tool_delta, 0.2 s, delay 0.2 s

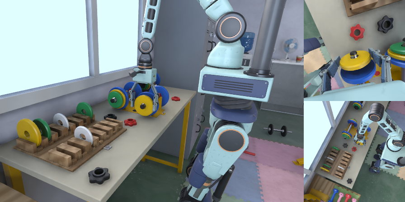R -24 312 863, 0 100 0, -92 0 40, 104. Base. Camera 377, 2 31 95, 100 -5 0

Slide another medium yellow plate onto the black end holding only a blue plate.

R478499499500500501487 B500500500
